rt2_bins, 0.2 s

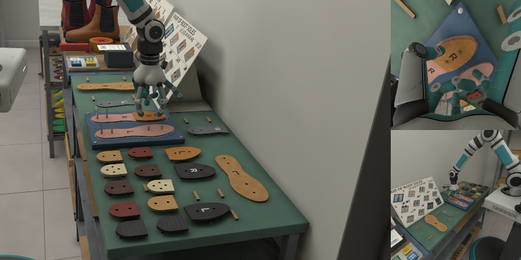R 536 149 63, 1 -1 -100, 3 -100 1, 79, tips 0 -47 147, 112 -36 129, 28 39 147, -27 38 147, 20 7 94. Base. Camera 393 -1233 641, 19 89 -42, 98 -18 8

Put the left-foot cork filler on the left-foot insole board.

0 128 114 134 129 129 128 129 128 128 128 128 128 128 128 128 128 128 128 128 128 128 128 128 128 128
